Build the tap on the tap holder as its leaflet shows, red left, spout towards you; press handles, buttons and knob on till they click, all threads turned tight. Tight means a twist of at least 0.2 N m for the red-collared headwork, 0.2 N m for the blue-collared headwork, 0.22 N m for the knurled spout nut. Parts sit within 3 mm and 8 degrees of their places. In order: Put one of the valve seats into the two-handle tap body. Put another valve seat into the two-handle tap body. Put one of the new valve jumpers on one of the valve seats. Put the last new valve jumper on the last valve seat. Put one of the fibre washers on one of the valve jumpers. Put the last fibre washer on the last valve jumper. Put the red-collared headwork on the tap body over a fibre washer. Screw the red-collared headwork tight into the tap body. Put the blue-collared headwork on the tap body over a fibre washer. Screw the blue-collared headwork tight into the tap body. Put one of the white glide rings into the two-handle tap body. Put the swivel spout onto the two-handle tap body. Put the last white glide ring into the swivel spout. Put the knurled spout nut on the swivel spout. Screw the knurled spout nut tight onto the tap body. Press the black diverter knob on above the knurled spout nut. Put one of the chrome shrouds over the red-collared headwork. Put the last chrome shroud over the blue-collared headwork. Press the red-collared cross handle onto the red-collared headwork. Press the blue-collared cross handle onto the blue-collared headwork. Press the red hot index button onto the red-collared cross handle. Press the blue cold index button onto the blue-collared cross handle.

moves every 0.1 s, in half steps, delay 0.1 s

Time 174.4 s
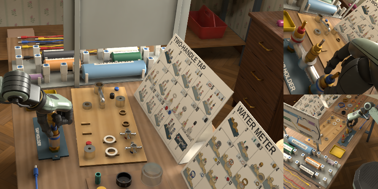C533 R447708508503600504566495575012t508534649i533576650m508554584r487550574e346671487

Rt503512499i499488498
Rt511514498i492485496
Rt513514498i492485495
Rt514509499i493490496
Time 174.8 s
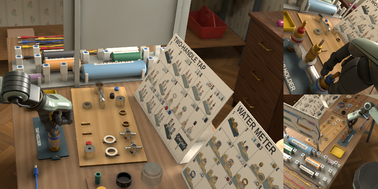C533 R447708508503600504566495575000t505543648i536566650m508554584r487550574e346671487

Rt514509499
Rt515510498i493490496
Rt515511497i493489495
Rt515513495i493488494
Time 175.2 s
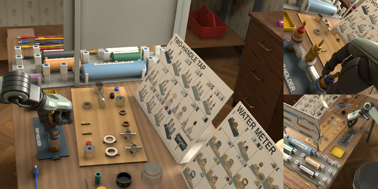C533 R447708508503600504566495575003t509539649i533569651m508554584r487550574e346671487

Rt515514495i493487494
Rt514516494i495486494
Ri496485495
Rt510518495
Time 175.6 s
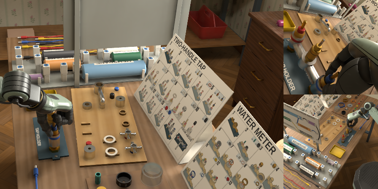C533 R447708508503600504566495575010t518535649i523573650m508554584r487550574e346671487

Rt504499500i498503500
Rt502496500i500505500
R499500502t499496500i501505500
Rt492499500i507502500
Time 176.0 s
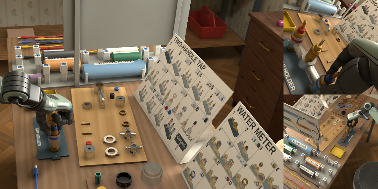C533 R447708508503600504566495575014t522532649i521577650m508554584r487550574e346671487

Rt485504500i513497500
Rt483508500i516492500
Rt488510499i511491499
Rt498511499i502490498
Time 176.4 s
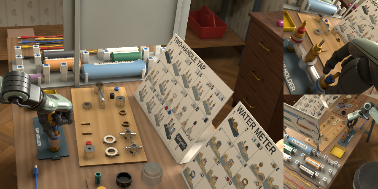C533 R447708508503600504566495575009t505536649i536573651m508554584r487550574e346671487

Rt508513499i494487497
Rt513515498i492485495
Rt515510499i494489497
Ri494489496
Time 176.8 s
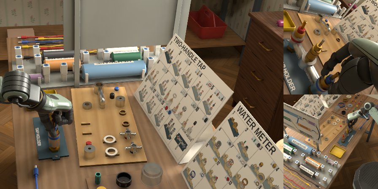C533 R447708508503600504566495575000t505542649i536567650m508554584r487550574e346671487

Rt515510498i493489496
Rt515511497i493489495
Rt516512496i493489494
Rt516514495i493488494
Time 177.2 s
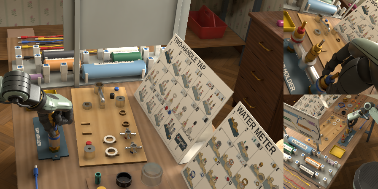C533 R447708508503600504566495575005t509538649i531570651m508554584r487550574e346671487

Rt516515495i494487494
Rt515517495i495485495
hold
Rt505500500i497502500
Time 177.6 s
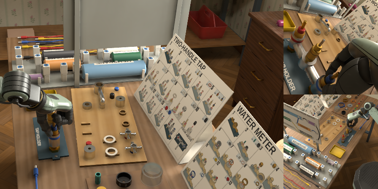C533 R447708508503600504566495575010t518534649i523573651m508554584r487550574e346671486

Rt502497499i498504499
Rt500496499i499505499
Rt495498500i504503500
Rt488502500i511499500
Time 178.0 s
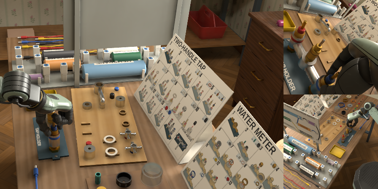C533 R447708508503600504566495575016t520531648i521578650m508554584r487550574e346671487

Rt483507500i516494500
Rt485509500i514491500
Rt494510500i506491500
Rt505513499i497488498
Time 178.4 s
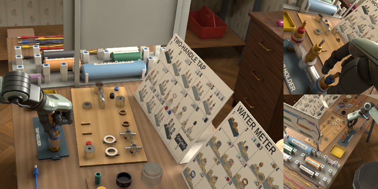C533 R447708508503600504566495575004t502539649i539570650m508554584r487550574e346671487

Rt513515498i492484495
Rt515510499i493488496
hold
Rt514510498i493489495
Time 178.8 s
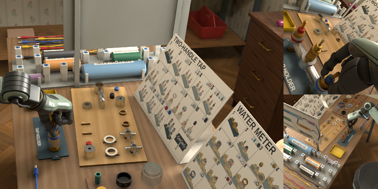C533 R447708508503600504566495575000t505542649i536567650m508554584r487550574e346671487

Rt515511497i493489495
Rt516512496i492489494
Rt517513496i493488494
R500500500t516515495i493487494
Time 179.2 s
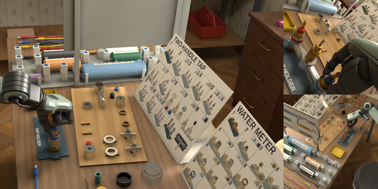C533 R447709508503600504566495575006t509537649i530571650m508554584r487550574e346671487

Rt515516495i495486495
R500500500t513518495
Rt506501500i497501500
Rt503498500i498503500
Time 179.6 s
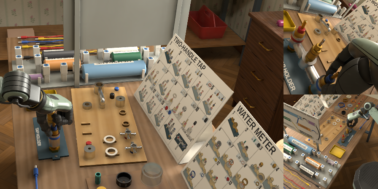C533 R447709508503600504566495575011t520534649i522574651m508554584r487550574e346671487

Rt502496499i498505499
Rt498497499i501503499
Rt491500499i508501500
Rt484505500i514496501
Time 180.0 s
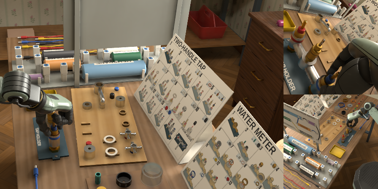C533 R447709508503600504566495575016t520531648i522578650m508554584r487550574e346671487

Rt483509500i516492500
Rt490510500i510491499
Rt501512499i501489498
Rt510514499i493486497
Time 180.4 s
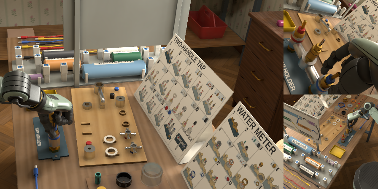C533 R447709508503600504566495575003t503540648i539570650m508554584r487550574e346671487

Rt513515498i491485496
Rt514510499i493489496
Rt514510499
Rt515510498i494489495
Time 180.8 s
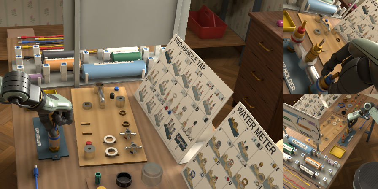C533 R447708508503600504566495575001t506541649i535567650m508554584r487550574e346671487

Rt516511497i493489495
Rt516512496i492489494
Rt517514495i493487494
Ri494486494
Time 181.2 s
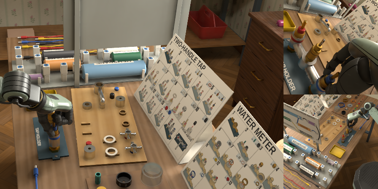C533 R447709508503600504566495575008t512536649i528572650m508554584r487550574e346671487

Rt514517495i496485495
Rt512518495
Rt505500500i498502500
Rt502497499i498505499
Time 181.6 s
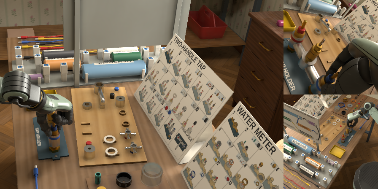C533 R447709508503600504566495575011t521534649i522574651m508554584r487550574e346671486

Rt500496499i500505499
Rt494498500i506502500
Rt487503500i513498501
Rt483508500i516493500
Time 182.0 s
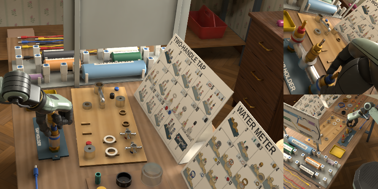C533 R447709508503600504566495575016t518531649i525578650m508554584r487550574e346671487

Rt486510500i512491500
Rt496510500i504490499
Rt506513499i495487497
Rt513515498i491484495
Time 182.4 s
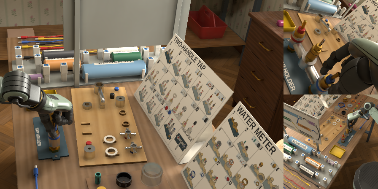C533 R447709508503600504566495575000t504541649i537567650m508554584r487550574e346671487

Rt515510499i493488496
Ri494489496
Rt515510498i494489495
Rt515511497i492489495
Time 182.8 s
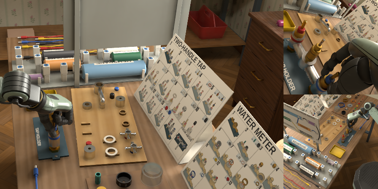C533 R447709508503600504566495575002t506540649i535568650m508554584r487550574e346671487

Rt516512496i492489494
Rt516513495i492488494
Rt516515495i494486494
R500500500t514517495i495485495
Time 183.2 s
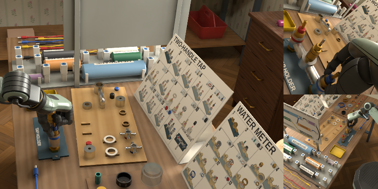C533 R447709508503600504566495575008t513536649i527572650m508554584r487550574e346671487

Rt512518495
Rt505501500i497501500
Rt503498499i499504499
Rt501496499i499505499
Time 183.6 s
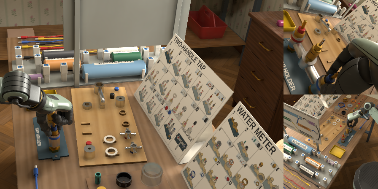C533 R447709508503600504566495575012t521534649i521575651m508554584r487550574e346671487

Rt497498499i504503499
Rt489501500i510500501
Rt483506500i515495500
Rt484509500i515491500
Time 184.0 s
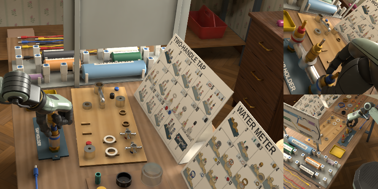C533 R447709508503600504566495575015t515532648i528578650m508554584r487550574e346671487

Rt492510500i508491500
Rt503512499i499488498
Rt511515499i492485496
Rt513515498i491485495
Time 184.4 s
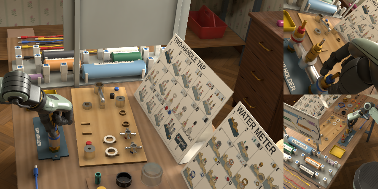C533 R447709508503600504566495575000t504541649i537567650m508554584r487550574e346671487

Rt514510499i493489496
Rt514510498i493489495
Rt515510498
Rt516511497i493489495
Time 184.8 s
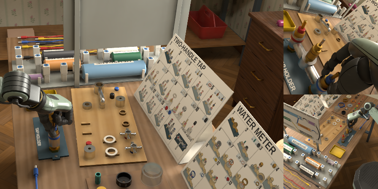C533 R447709508503600504566495575003t507540649i533569650m508554584r487550574e346671487

Rt516513496i493488494
Rt517514495i493487494
Ri494486494
R500500500t514517495
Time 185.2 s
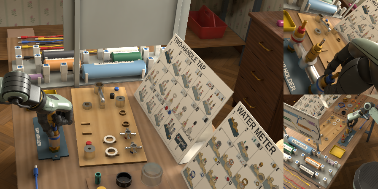C533 R447709508503600504566495575009t515535649i525573650m508554584r487550574e346671487

hold
Rt505499500i497503500
Rt504496499i498506500
Rt501496499i500505500
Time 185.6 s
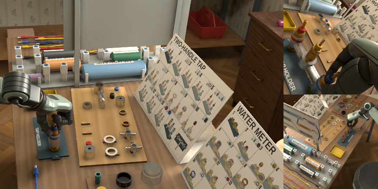C533 R447709508503600504566495575013t520533649i521576650m508554584r487550574e346671487

Rt493499500i507502500
Rt486503500i514497500
Rt483508500i516492500
Rt488510500i511491500
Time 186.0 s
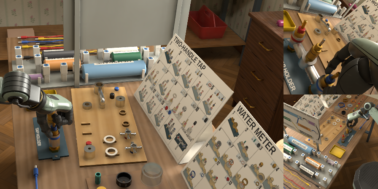C533 R447709508503600504566495575011t508534649i534575650m508554584r487550574e346671487

Rt499511500i502490499
Rt509514499i494486497
Rt513515498i491484495
Rt514509499i493489496
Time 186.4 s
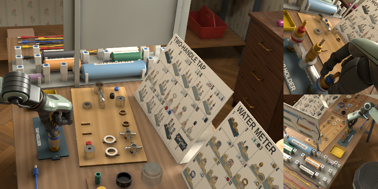C533 R447709508503600504566495575000t505542649i536566650m508554584r487550574e346671487

Rt514509499
Rt514509498i494490495
Rt515510498i494490495
Rt516511497i494490495
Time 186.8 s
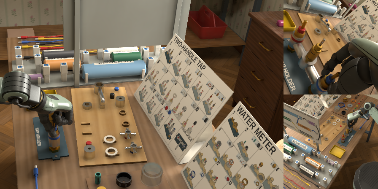C533 R447709508503600504566495575001t506541648i533568650m508554584r487550574e346671487

R500500500i494489495
Rt516512497i494488495
Rt516512497
Ri495487495
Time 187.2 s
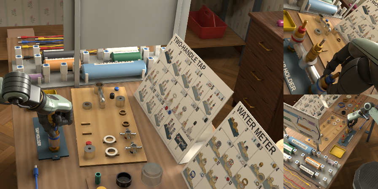C533 R447709508503600504566495575004t508539648i529570650m508554584r487550574e346671487

Rt512513497i497488495
Rt509504499i499497498
Rt506495501i501505500
Rt506494501i501506500
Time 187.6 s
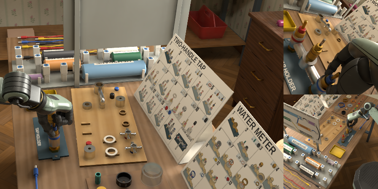C533 R447709508503600504565495575008t510536648i527573650m508554584r487550574e346671487

Rt505495500i499505500
Rt505497500i497503500
Rt505498500i496502500
Rt501500500i499500500
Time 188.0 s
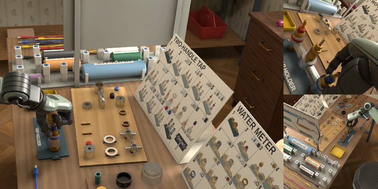C533 R447709508503600504566495575016t517531648i524578650m508554584r487550574e345671487

Ri499501500m500500502r500500501
Rt501501500i496502500m500500503r500498505
Ri496502500
Rt503502500i498498500m500499505
Rt502505500i500495500m500499503
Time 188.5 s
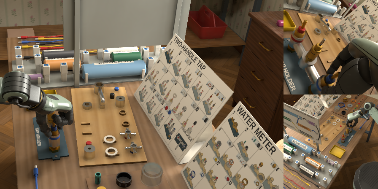C533 R447709508503600504566495575016t518532648i521580650m508553586r487548578e345671487

R498498499t501505500
Rt500499500i500495500
R499498502501500498500t500501500i500498500
Rt501514496i502486495m500500498r500500498
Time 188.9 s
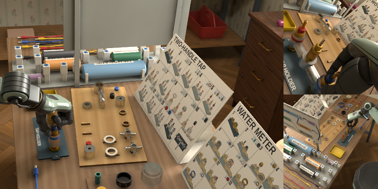C533 R447709508503600504566495575013t519533649i521576651m508552589r487548579e345671487

R500500500498502499500t503527492i504476491m500500496r500500496
R500500500500510500500t503525492
R497498501500520500500t502527491i504475490m500500496r500500496
R497498501500528500500t503530490i505473489m500500496r500500497
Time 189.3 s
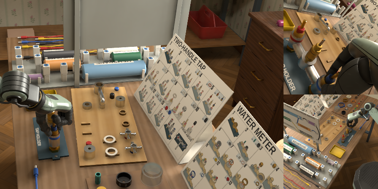C533 R447709508504600504569495573009t519535648i521574650m508553586r487548576e344671487

R499498502501532498500t504526491i505476490r500500497
R499498502499536497500t506529490i505473489m500500496r500501497
R497498503498536499500t507533488i504470487m500500496r500501497
R498498504500536500500t508532488r500501497
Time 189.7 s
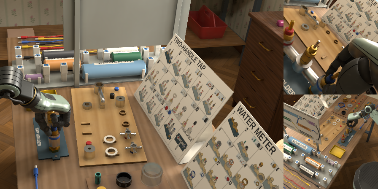C533 R447709508504600503584495554008t516536648i524573650m508553582r487548572e337671486

R498498504501536498500t510532488i503471487m500500497r500501497
R497498501499536497500t512532488m500500497
R497498501498536499500t514533488m500500497r500501498
R499498502498538499500
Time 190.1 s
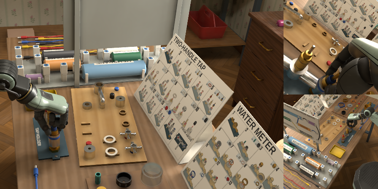C533 R447709508505600501596495526007t511537647i525572649m508554578r487550568e332670484

R500498500498538499500t518531488r500502499
R500498500500536500500
R500498500500534500500t521532488m500500499
R500498500498530499500
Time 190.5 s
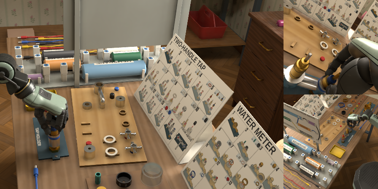C533 R447709509505600500600495499006t509538647i526571649m508554576r487552567e333670481

R500498500498522499500t523532488
hold
R500498500500504500500t525532487
hold
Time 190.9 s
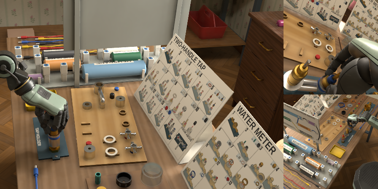C533 R447709509505600499599495487006t509538647i526571649m508554575r487552567e334670481

Rt526533487
hold
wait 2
R500496500
hold
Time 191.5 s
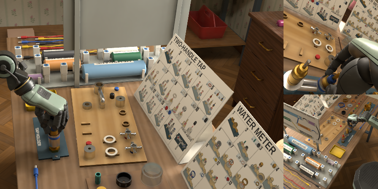C533 R447709508505600499599495488006t510538647i526572649m508554575r487552567e334670481

hold
Rt517524493i500477491
Rt506507499i499494498
Rt500499500i500501500
hold
Rt501500500i500501500
Rt502500500
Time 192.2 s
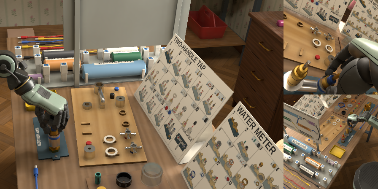C533 R447708509505600499599495487010t509535647i526573650m508554575r487552567e334670481

R500500500t502497500i500503500
Rt505492500i498508500m500499505r500498504
Rt509491501i496512500m500498508r500498506
Rt508494501i496508500m500498509r500499506
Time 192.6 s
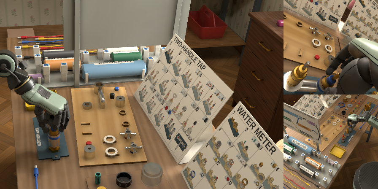C533 R447708509505600499599495486017t512530647i525579650m508553578r487551569e334670481

Rt505499501i496503500m500500508r500499507
Rm500501507r500499506
R500502500t501502500m500501508r500498505
R502492501m500501506r500499503
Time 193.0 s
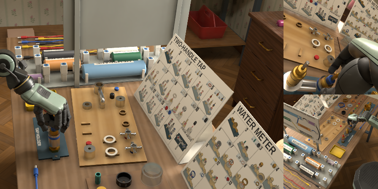C533 R447708508506600499599494486022t519527649i520585650m508552585r487549578e334670481

R501478503m499501506
R501464503m499501503
R500452500m500501500
R499452497m500500498
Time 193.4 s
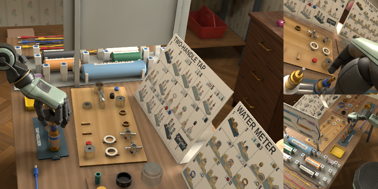C533 R447702509505600499599494486022t519528648i520585650m507552592r487548580e335670481

R500458500
R502470501
R500480500
R500490500
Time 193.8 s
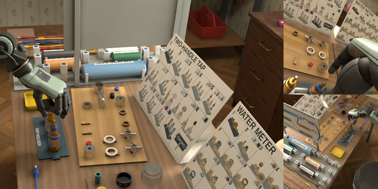C533 R447693509506600499599494486021t519528648i520584650m508552590r487548580e338671482

hold
hold
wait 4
R500502500
hold
